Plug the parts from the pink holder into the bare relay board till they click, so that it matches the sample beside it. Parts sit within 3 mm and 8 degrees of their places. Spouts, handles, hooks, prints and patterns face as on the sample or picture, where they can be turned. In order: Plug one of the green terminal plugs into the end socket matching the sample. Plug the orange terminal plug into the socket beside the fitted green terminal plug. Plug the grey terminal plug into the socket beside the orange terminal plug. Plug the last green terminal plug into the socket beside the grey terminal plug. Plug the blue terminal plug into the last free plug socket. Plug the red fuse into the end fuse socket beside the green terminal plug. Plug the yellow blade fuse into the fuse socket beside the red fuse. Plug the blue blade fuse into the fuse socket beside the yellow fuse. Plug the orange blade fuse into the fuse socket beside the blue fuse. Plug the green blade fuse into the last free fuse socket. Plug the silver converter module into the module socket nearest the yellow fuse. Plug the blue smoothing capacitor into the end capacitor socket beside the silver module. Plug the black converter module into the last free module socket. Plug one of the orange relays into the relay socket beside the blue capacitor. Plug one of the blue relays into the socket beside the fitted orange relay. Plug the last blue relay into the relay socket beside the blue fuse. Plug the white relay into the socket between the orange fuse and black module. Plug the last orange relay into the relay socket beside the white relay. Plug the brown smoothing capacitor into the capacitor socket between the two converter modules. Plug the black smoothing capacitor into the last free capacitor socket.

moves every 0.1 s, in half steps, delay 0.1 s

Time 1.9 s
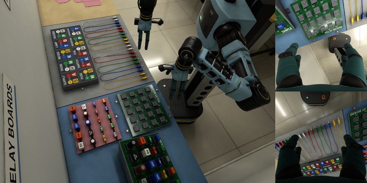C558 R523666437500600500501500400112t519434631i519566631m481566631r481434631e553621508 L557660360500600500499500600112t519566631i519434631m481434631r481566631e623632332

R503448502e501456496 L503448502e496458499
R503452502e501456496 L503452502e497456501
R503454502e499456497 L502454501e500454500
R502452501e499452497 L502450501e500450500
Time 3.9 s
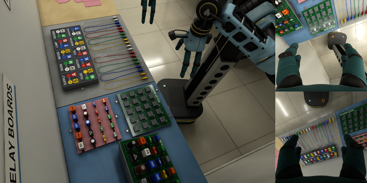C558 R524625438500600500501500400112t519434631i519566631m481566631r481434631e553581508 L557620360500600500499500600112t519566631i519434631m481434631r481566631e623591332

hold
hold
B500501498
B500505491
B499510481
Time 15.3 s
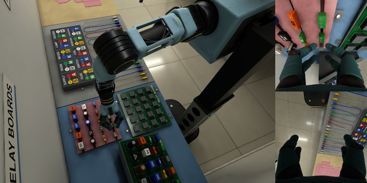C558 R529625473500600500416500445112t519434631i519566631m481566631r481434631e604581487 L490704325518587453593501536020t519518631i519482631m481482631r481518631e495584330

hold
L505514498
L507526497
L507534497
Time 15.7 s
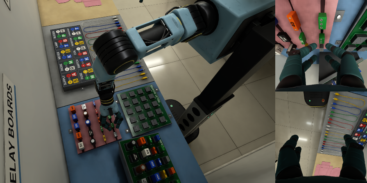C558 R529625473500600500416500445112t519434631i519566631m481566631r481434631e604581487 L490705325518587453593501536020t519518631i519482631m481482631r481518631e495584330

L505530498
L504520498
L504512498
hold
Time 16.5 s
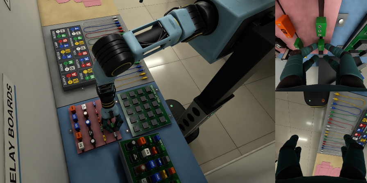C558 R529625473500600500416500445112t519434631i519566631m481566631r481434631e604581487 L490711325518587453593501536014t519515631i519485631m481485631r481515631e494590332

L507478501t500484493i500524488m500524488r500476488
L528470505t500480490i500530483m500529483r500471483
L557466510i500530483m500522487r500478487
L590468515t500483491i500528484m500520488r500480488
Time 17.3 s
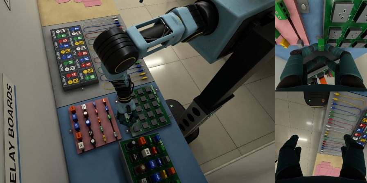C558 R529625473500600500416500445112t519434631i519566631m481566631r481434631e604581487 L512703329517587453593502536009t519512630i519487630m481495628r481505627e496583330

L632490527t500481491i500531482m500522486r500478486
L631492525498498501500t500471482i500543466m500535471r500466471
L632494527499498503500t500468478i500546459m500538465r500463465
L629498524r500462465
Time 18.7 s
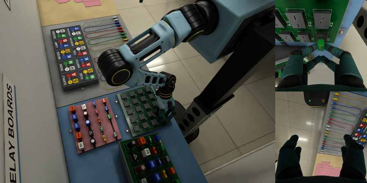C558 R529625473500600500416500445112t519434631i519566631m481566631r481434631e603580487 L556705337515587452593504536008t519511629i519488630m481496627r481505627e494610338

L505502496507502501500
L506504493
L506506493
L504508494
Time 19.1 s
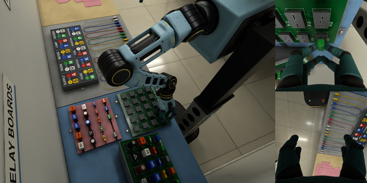C558 R529625473500600500416500445112t519434631i519566631m481566631r481434631e603580487 L556705336514588455593503535008t519511629i519488630m481496627r481505627e494610338

L501510497
L500512500
L500514500
L499516498
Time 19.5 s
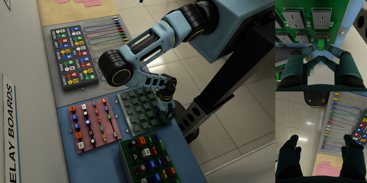C558 R529625474500600500416500445112t519434631i519566631m481566631r481434631e603580487 L556707336514588455593503535007t518511629i519488630m481496627r481505627e494610338

L498518496
hold
L501510497
L502504499
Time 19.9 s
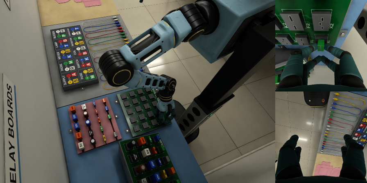C558 R529625474500600500416500445112t519434631i519566631m481566631r481434631e603580487 L556708336514588455593503535007t518511629i519488630m481496627r481505627e494611338

L502500499500500500500
Lt500469479
L503500501
hold
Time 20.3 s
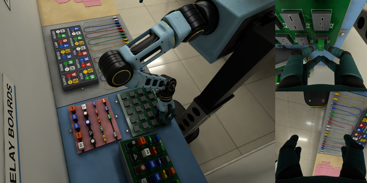C558 R528625473500600500416500445112t519434631i519566631m481566631r481434631e603580486 L556708336514588455593503535007t518511629i519488630m481496627r481505627e494611338

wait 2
L502498499t500483492i500529483m500522485r500478485
L502494499t501500500i500499500m500499500r500500501
L502480499t500502500i500498500m500498500r500502500
L496464502t500503500i500497500m500497500r500503500
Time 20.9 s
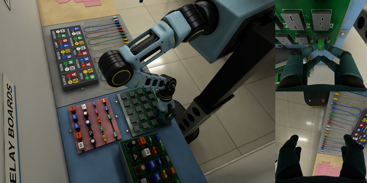C558 R529625473500600500416500445112t519434631i519566631m481566631r481434631e603580487 L556708336514588455593503535011t518513630i519486631m481494628r481506628e494611338

L469450509
L436448519
L406458529i500498500m500494501r500506501
L386470535t500502501m500492502r500508502
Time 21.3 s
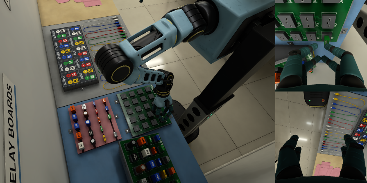C558 R529625473500600500416500445112t519434631i519566631m481566631r481434631e603580487 L549699338514588455593503535015t518515629i519484631m481492628r481508628e493602335

L376482537499500498500i500498500m500492502r500508502
L373488539t500503501m500494502r500506502
L373494539
L373496539498500501500
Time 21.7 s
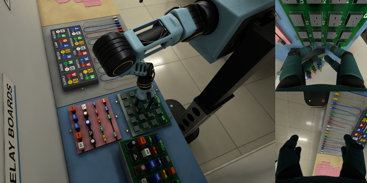C558 R529625473500600500416500445112t519434631i519566631m481566631r481434631e603580487 L528696344515588455593502536019t518518630i519482631m481483630r481517630e494588331

L373500539
L375502538499500498500m500499501r500501501
L375508538
L375512538499500498500
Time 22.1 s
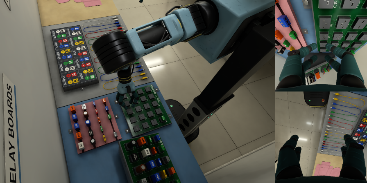C558 R529625473500600500416500445112t519434631i519566631m481566631r481434631e603580487 L505697351517587454593501536020t518518631i519482631m481482631r481518631e494586331

L376518537
L383524537
L407534528498500501500
L435538520
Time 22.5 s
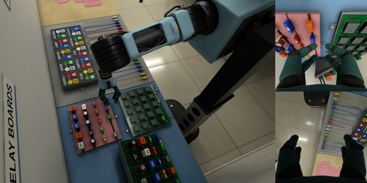C558 R529625473500600500416500445112t519434631i519566631m481566631r481434631e604580487 L483700358518587454593500536020t518518631i519482631m481481631r481518631e491593336

L467530510
L488514503501500502500
hold
hold
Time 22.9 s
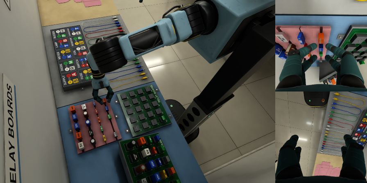C558 R528625473500600500416500445112t519434631i519566631m481566631r481434631e604580487 L477705360518587453593500537020t518518631i519482631m481481631r481518631e490599341

hold
hold
hold
L502510499
L501522502
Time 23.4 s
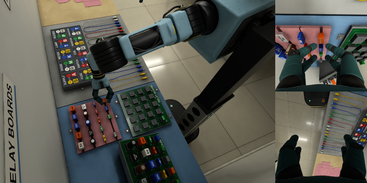C558 R528625473500600500416500445112t519434631i519566631m481566631r481434631e604580487 L477705360518587454593500537020t518518631i519482631m481481631r481518631e490599341

L501528502500502500500
L501524502
L502516499
L502508499
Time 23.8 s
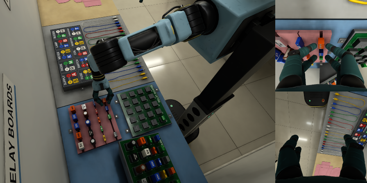C558 R529625473500600500416500445112t519434631i519566631m481566631r481434631e604580487 L476709360518587453593500536020t518518631i519482631m481481631r481518631e489602343

L502502499501502502500
Lt500496501i500504501m500505500r500495500
hold
L504494498t500496500i500504500
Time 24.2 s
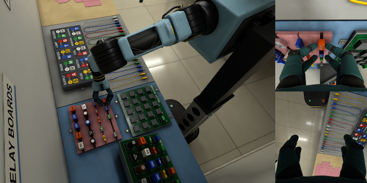C558 R529625473500600500416500445112t519434631i519566631m481566631r481434631e604580487 L476710360517587453594500535017t518517631i519483631m481483631r481516631e489603343

L504486498t500496499i500506498m500507498r500493498
L508478499t500490496i500515494m500516494r500484494
L529470496t500488495i500518492m500517492r500482492
L556468493t500490496i500515494m500511495r500488495
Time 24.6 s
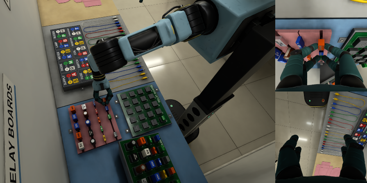C558 R528625473500600500416500445112t519434631i519566631m481566631r481434631e604580487 L477708360517587453594501535010t518513631i519487631m481494629r481506629e489601342

L588470487t500492497i500512495m500506497r500494497
L612476486498498501500t500494498i500510497m500504499r500496499
L623482483t500495498i500508497m500502499r500498499
L628486483t500496499i500507498m500501500r500499500
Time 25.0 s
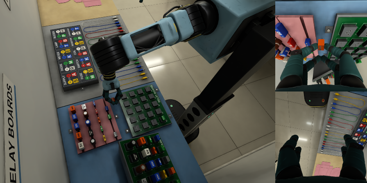C558 R529625473500600500416500445112t519434631i519566631m481566631r481434631e604580487 L492703358516587453594502535010t518513631i519487631m481493629r481506629e491596338

L630488482t500497499i500506498m500501500r500500499
L630490482498498501500i500505498m500499500r500501500
L628490483t500498499i500504498m500499500r500502500
L630492482t500495498i500508497m500503499r500497499
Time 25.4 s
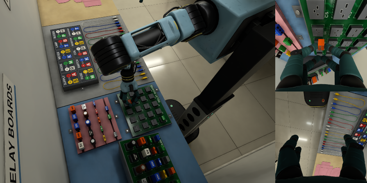C558 R529625473500600500416500445112t519434631i519566631m481566631r481434631e603580487 L514701355516587453593503535011t518514631i519486631m481493629r481508629e492594335

L631494484t500484493i500524488m500518490r500481490
L629498485500498500500t500473484i500539473m500533475r500466475
L626500484t500466476i500547458m500540462r500460462
L617504483499498503500t500468478i500546460m500539464r500462464e501566526
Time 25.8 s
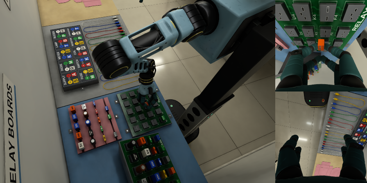C558 R529625473500600500416500445112t519434631i519566631m481566631r481434631e603580487 L536701352515587453593503536008t518512630i519487631m481495628r481505628e492599336

L591514484i500546459
L559524485i500547457m500539462r500462462
L530522489t501468478r500461462
hold
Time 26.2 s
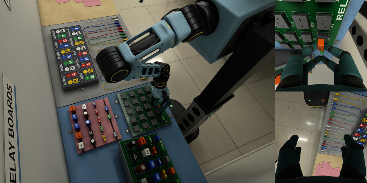C558 R529625473500600500416500445112t519434631i519566631m481566631r481434631e603581487 L551704349515587452593505536008t518511629i519487631m481495628r481504628e492610341

hold
hold
L504500498500504500500
L505502496498506501500
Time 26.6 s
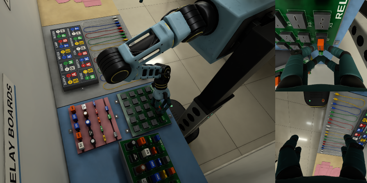C558 R529625473500600500416500445112t519434631i519566631m481566631r481434631e603581487 L551705349515587452593504537008t519511629i519487631m481495628r481504628e493611341

L506504493498506501500
L505506491
L504508494
L503510497
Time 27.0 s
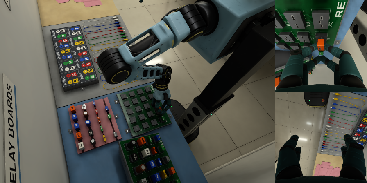C558 R529625473500600500416500445112t519434631i519566631m481566631r481434631e603581487 L552705348513586451594505534008t519511629i519487631m481495628r481504628e493613342

L503514497
L501516497
L501516497
L500516496t499469479i500547456
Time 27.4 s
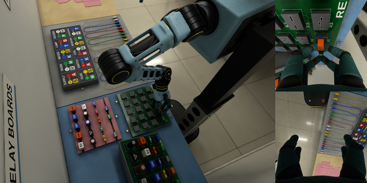C558 R529625474500600500416500445112t519434631i519566631m481566631r481434631e603581487 L552707348513586451594505533007t519511629i519487631m481495628r481504628e493614342

L500514496
L500512496
L501506497498500501500t501468478i500547458
L504502498
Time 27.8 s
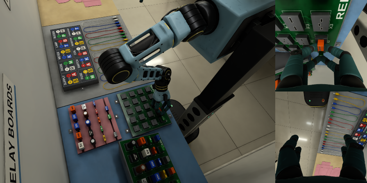C558 R529625474500600500416500445112t519434631i519566631m481566631r481434631e603581487 L552708348513586451594505534007t518511629i519487630m481495628r481504628e493614342

L504502498
L502502499
hold
L502502499500500500500
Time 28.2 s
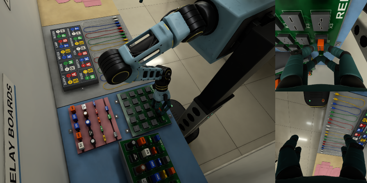C558 R528625473500600500416500445112t519434631i519566631m481566631r481434631e603581486 L552707348513586451594505533007t519511629i519487630m481495628r481504628e493615342

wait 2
Lt500475485i500539471m500532474r500468474
L502498499t500491496i500516493m500513493r500487493
L504484498t500501500i500499500m500499500r500501500
L498468496t500503500i500497500m500497500r500503500
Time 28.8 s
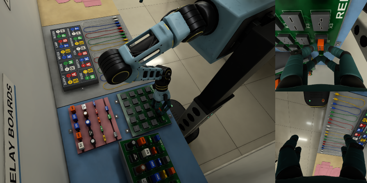C558 R529625473500600500416500445112t519434631i519566631m481566631r481434631e603581487 L552707348513586451594505533009t519512629i519487631m481495628r481505628e493614342

L477452484t500503500i500496500m500497500r500503500
L449450468
L424460451i500498500m500494501r500506501
L406472441500498500500t500502501m500492502r500508502
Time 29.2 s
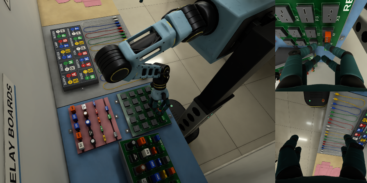C558 R529625473500600500416500445112t519434631i519566631m481566631r481434631e603581487 L546700345513586451594505534016t519515629i519483631m481491629r481508629e492606338

L397484436501498497500t500502501i500499500m500492502r500508502
L394492433t500502501r500506501
L392496434t500502501m500496501r500504501
L392500434502498499500
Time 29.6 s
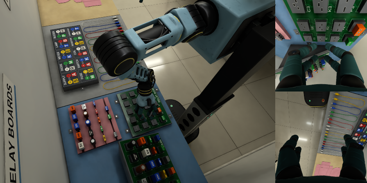C558 R529625473500600500416500445112t519434631i519566631m481566631r481434631e603581487 L528697333515586452594503535019t519517631i519482631m481483631r481517630e495586330

L392504434
L394510433502498499500
L395516435e505496496
L401522439502500499500
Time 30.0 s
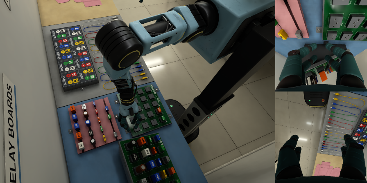C558 R529625473500600500416500445112t519434631i519566631m481566631r481434631e603581487 L509698322516587453593502536020t519518631i519482631m481482631r481518631e498577329

L422530452501500497500
L446534467
L473528484
L490514493
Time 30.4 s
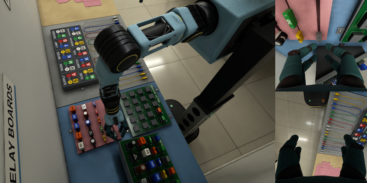C558 R528625473500600500416500445112t519434631i519566631m481566631r481434631e604581487 L496704314518586453593500536020t519518631i519482631m481482631r481518631e497580329

L501502497501500502500
hold
hold
L504510500
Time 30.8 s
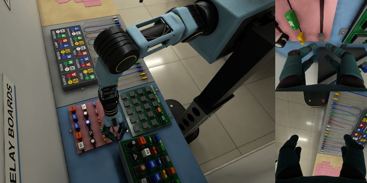C558 R529625473500600500416500445112t519434631i519566631m481566631r481434631e604581487 L495705313518587453593500536020t519518631i519482631m481482631r481518631e496582329

L504522500
L504528500
L502524499
L503516501
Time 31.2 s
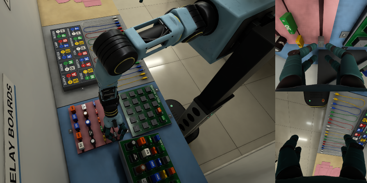C558 R528625473500600500416500445112t519434631i519566631m481566631r481434631e603581487 L495709313518587454593500536020t519518631i519482631m481482631r481518631e495585330

L502508499
hold
Lt500495500i500505500m500505500r500495500
hold
